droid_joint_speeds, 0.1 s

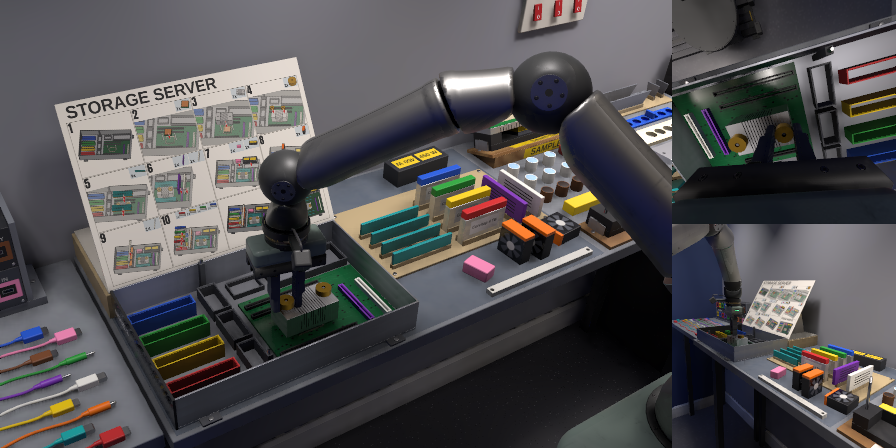R joints -17 50 32 79 -28 59 -116, 537 363 64, 0 0 -100, 18 98 0, 25. Torso joints 533. Camera -227 790 825, 68 -46 -57, -53 -85 4

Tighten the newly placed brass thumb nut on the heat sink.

[0.01, 0.00, -0.02, -0.01, 0.02, -0.01, 0.04, 0.89, 0.000]
